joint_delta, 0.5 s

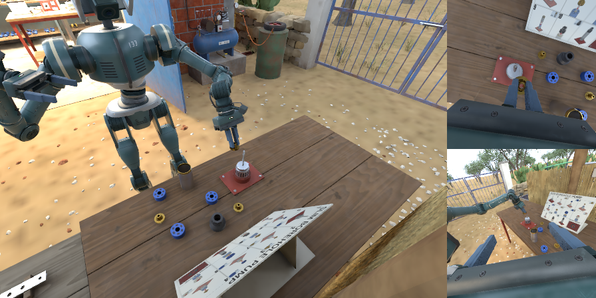R joints 12 46 32 137 -71 78 -17, 343 -218 424, 47 84 -25, 88 -48 6, 110. L joints 61 37 -50 84 -132 86 38, 620 255 192, 44 2 -90, 9 -100 2, 15. Torso joints 439. Base. Camera 1112 -87 725, -63 37 -69, 52 86 -1

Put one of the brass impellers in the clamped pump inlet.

L522500504462505502477493
